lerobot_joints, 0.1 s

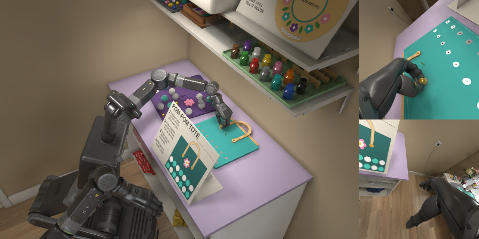R joints 57 111 17 123 118 -94 37, 318 -346 1043, 0 0 -100, 100 0 0, 96, tips 15 -12 123, 21 106 124, 4 106 125, -13 107 122, -28 104 102. L joints 130 54 -113 75 125 -57 -37, 645 318 835, 2 -1 -100, -67 74 -2, 5, tips 13 -36 123, 24 -59 125, 6 -52 123, -10 -43 56, -22 -42 51. Torso joints 102. Base. Camera 513 -955 2060, -6 73 -68, 100 6 -3
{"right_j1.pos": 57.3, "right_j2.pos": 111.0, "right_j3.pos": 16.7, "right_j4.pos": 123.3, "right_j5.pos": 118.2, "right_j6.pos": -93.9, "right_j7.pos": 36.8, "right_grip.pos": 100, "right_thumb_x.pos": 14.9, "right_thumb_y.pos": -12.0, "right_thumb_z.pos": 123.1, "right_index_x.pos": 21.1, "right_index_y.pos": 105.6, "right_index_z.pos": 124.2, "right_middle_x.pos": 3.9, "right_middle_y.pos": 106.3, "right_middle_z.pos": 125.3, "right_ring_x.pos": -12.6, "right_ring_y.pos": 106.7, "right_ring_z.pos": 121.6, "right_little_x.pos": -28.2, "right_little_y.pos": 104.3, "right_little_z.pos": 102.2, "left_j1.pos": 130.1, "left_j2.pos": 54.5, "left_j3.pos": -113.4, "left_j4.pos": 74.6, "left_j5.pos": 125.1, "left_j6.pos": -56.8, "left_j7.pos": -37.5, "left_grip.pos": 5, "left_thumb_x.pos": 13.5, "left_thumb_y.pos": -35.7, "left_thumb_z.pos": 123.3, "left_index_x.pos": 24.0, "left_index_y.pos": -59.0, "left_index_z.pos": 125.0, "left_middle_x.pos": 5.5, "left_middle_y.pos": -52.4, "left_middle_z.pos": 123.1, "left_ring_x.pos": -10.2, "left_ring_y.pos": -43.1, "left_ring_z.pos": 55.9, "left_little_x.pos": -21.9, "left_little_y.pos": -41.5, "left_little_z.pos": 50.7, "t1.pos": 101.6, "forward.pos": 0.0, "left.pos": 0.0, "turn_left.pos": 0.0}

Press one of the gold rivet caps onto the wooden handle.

{"right_j1.pos": 57.1, "right_j2.pos": 111.3, "right_j3.pos": 17.0, "right_j4.pos": 123.1, "right_j5.pos": 118.4, "right_j6.pos": -93.8, "right_j7.pos": 36.7, "right_grip.pos": 100, "right_thumb_x.pos": 14.9, "right_thumb_y.pos": -12.0, "right_thumb_z.pos": 123.1, "right_index_x.pos": 21.1, "right_index_y.pos": 105.6, "right_index_z.pos": 124.2, "right_middle_x.pos": 3.9, "right_middle_y.pos": 106.3, "right_middle_z.pos": 125.3, "right_ring_x.pos": -12.6, "right_ring_y.pos": 106.7, "right_ring_z.pos": 121.6, "right_little_x.pos": -28.2, "right_little_y.pos": 104.3, "right_little_z.pos": 102.2, "left_j1.pos": 129.5, "left_j2.pos": 54.5, "left_j3.pos": -113.7, "left_j4.pos": 74.8, "left_j5.pos": 124.9, "left_j6.pos": -56.6, "left_j7.pos": -37.6, "left_grip.pos": 0, "left_thumb_x.pos": 19.6, "left_thumb_y.pos": -55.2, "left_thumb_z.pos": 116.2, "left_index_x.pos": 21.0, "left_index_y.pos": -44.0, "left_index_z.pos": 119.0, "left_middle_x.pos": 6.4, "left_middle_y.pos": -51.7, "left_middle_z.pos": 123.3, "left_ring_x.pos": -10.4, "left_ring_y.pos": -43.3, "left_ring_z.pos": 55.9, "left_little_x.pos": -21.3, "left_little_y.pos": -41.1, "left_little_z.pos": 50.8, "t1.pos": 100.7, "forward.pos": 0.2, "left.pos": -0.1, "turn_left.pos": 0.0}
